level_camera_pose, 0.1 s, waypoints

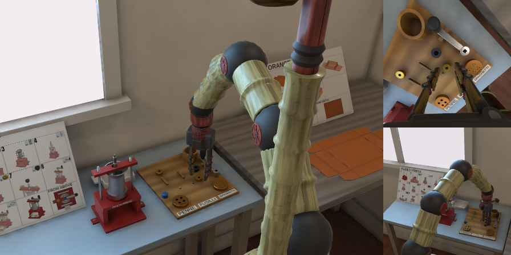R 61 1062 1320, 1 100 -1, 95 -1 -31, 42. Camera 1118, 2 55 83, 100 -3 0
R515766580501600499595499469042

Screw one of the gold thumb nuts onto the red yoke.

R515770580
